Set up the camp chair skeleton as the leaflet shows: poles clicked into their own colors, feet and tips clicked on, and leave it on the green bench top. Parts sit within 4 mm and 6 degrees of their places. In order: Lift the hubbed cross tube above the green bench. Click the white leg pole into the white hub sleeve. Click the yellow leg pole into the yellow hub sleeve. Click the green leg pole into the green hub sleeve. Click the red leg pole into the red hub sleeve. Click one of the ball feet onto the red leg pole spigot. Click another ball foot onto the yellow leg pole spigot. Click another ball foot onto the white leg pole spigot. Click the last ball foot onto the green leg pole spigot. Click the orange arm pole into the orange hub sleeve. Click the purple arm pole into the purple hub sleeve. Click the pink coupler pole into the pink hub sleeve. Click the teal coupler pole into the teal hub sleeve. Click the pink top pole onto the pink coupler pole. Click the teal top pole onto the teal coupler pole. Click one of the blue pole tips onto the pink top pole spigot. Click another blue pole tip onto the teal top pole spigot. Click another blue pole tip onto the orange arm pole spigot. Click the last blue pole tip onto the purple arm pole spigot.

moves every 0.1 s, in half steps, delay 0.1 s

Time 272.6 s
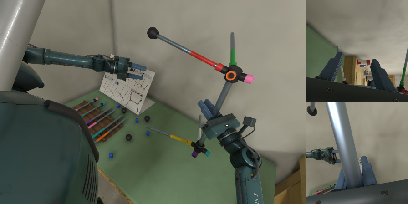C538 R552574355456475586589499545018e550600238 L494589415596523514527410466058e374555379

R498488508503492499500 L479562517514480518500
R499486506500494500500 L480560515511482519500
R499490506500494500500 L474574518513478524500e500522496
R499496502 L464590525519472531500e500530496
R500498500 L450614521519472544500e505528498
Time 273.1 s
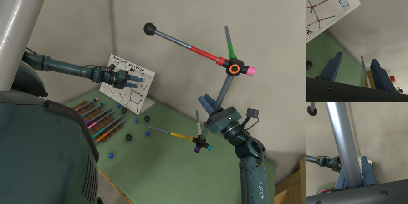C538 R552572357451474583586498551018e551598242 L487609420584539537552423463058e373560378

L444610520519476553500e511514505
L434616513514482564500e520514509
L431614509510486571500
L429610504508488572500
L435598502506490567500
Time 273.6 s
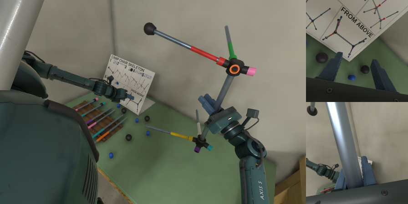C538 R552572357451474583586498550018e551598242 L470638424545571555589470466058e379566380

L446578501506492554500
L462556502503494539500
L477532502502496523500
L490510502
hold
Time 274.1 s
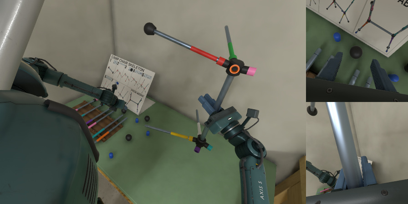C538 R552572357451474583586498550018e551598242 L461651424519579559595500470058e385572382

L500500500500500500500
L501500498
L503508504
L505518509
L508534520
L511548528
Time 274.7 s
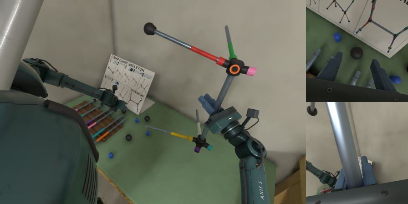C538 R552572357451474583586498550018e551598242 L462654425519579559595500470058e387574382

L512552530
L509544527
L506530520
L505518513500500500460
L501508507500498500460
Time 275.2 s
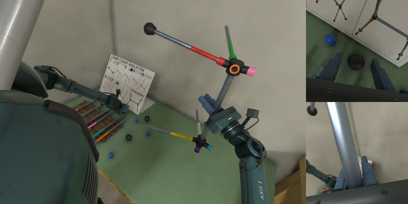C538 R552572357451474583586498550018e551598242 L464665432519579559595500470057e394580382

L502502501500500500460
L500500500500500500460
L500500500500500500465
hold
hold
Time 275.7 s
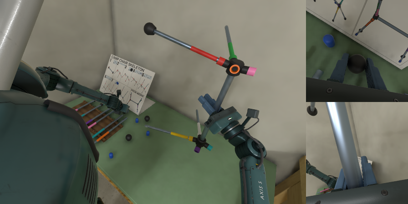C538 R552572357451474583586498550018e551598242 L464666433518579559595500470034e394580382

L500490500
L500476500
L503454495497500496500
L506434483493502492500
L517436459483506479500
L530456432471510464500
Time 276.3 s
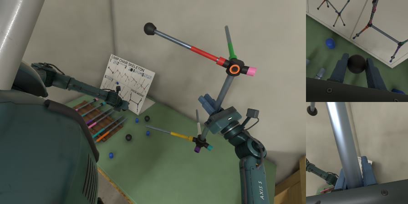C538 R552572357451474583586498550018e551598242 L465655430523580556595495469034e388573382

L539472412461512452500
L543476401455512445500
L544470394453508440500
L543460390451504435500
L534458405457500442500
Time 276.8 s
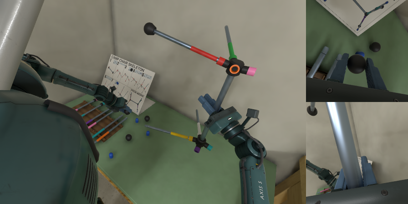C538 R552572357451474583586498551018e551598242 L476646405563574522577442474034e377566379

L523464429468498456500
L518470444475496464500
L516472448476496466500
L512472452477496469500
L511468459479494470500
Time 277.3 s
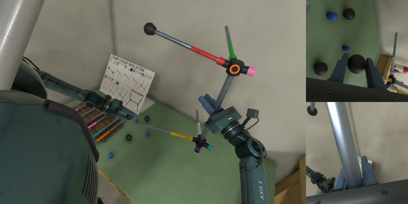C538 R552572357451474583586498550018e551598242 L481637388587549507550413497034e371569374

L508468460481492469500e472542460
L507468461481492469500e474544457
L507456452477488460500e471554444
L507438439469482448500e468568423
L501442447472482451500
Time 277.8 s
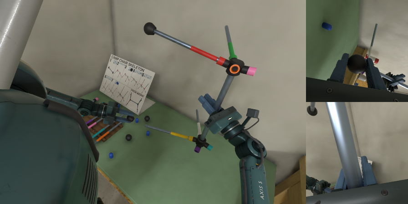C538 R552572357451474583586498550018e551598242 L484626377597521508519404519034e363582360

L498456466481486465500
L500476482490492480500
hold
hold
hold
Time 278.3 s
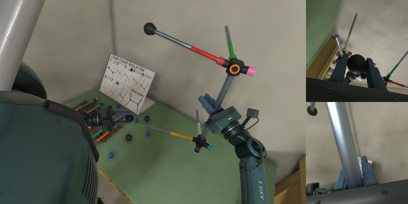C538 R552572357451474583586498550018e551598242 L483618370599500516495405532034e361588352

hold
hold
L501500498
hold
hold
L500500500
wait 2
L507510503
L515524511
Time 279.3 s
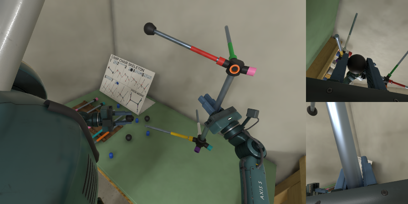C538 R552572357451474583586498550018e551598242 L484618370599500516495405532034e361589352

L525544521
L536562531498500499500
L543566531
L541558526
L532538513500498500500
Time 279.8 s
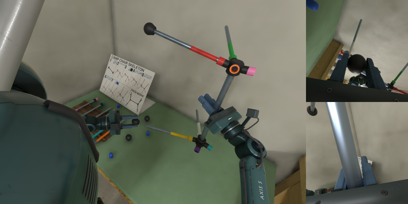C538 R552572357451474583586498550018e551598242 L492632376599499516494406532034e374599356

L521516501
L512504497
L504500500
hold
hold
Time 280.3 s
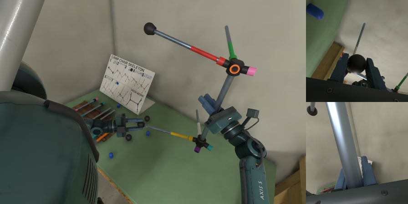C538 R552572357451474583586498550018e551598242 L497635377599499516494406532034e377602355

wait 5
L501498498
L504498495
L508496493
L511496490
L511496492
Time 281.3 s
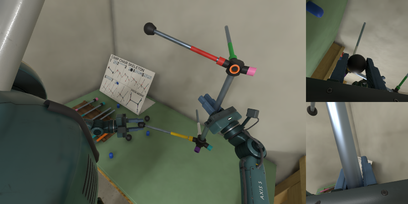C538 R552572357451474583586498550018e551598242 L498635376599499516494406532034e377602355

L509498495
hold
hold
hold
L504496497499502497500
L508496497
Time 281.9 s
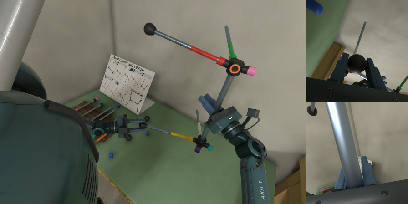C538 R552572356451475583586498551018e552598242 L499635375599499516494406533034e378604354

L512492494
L515490492
L515486492
L512486493500502496500
hold
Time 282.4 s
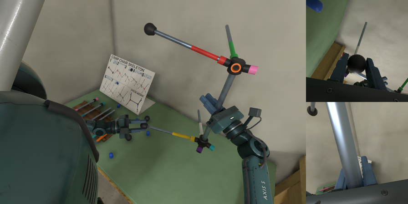C538 R553571356450476583586497550018e552597242 L501635374599500516495406533034e379604354

hold
L508490497
L505492498
L504492500
L504494500499500497517
hold
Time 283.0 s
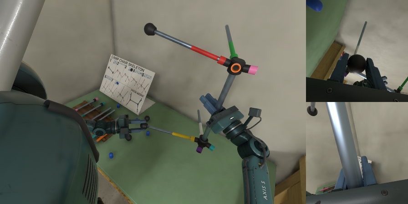C538 R553571356451475583586497550018e552598242 L501635374599499516494406533034e379604354

L503498499501500498500
hold
hold
hold
hold
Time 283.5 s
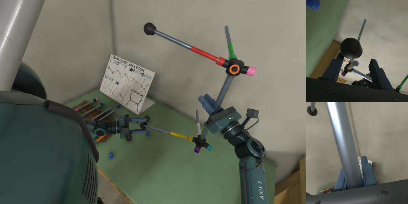C538 R552572357451474583586498550018e551598242 L501634374599498516493406532051e379605354

hold
hold
hold
hold
hold
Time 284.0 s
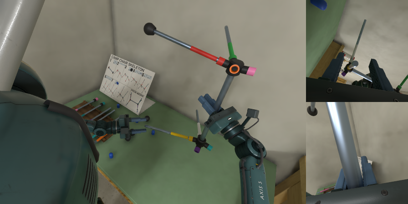C538 R552572357451474583586498550018e551598242 L501634374599498516493406533051e379605354

hold
hold
hold
hold
hold
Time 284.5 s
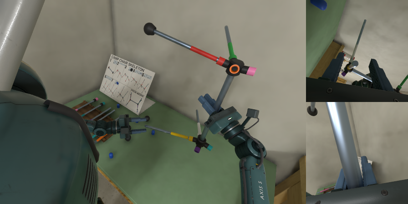C538 R552572357451474583586498550018e551598242 L501634374599498516493406533051e379605354

hold
hold
hold
hold
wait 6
L495504497506502510507
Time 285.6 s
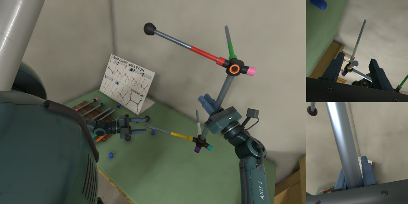C538 R552572357451474583586498550018e551598242 L501634374599498516493406533051e379605354

L489510495516504518500
L479516492528508533500
L472524489538512547500
L466526488545512555500
L463528489547512555500
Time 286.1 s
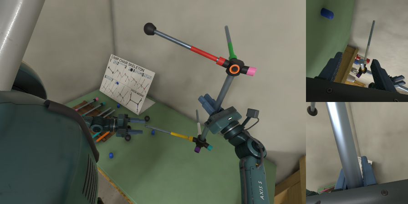C538 R552572357451474583586498550018e551598242 L497637373598518512517402514058e375600355

L462528491547514555500e483490494
L461528493548514558500e492494498
L460528492548512558500
L458524495546512557500
L457524497546512557500
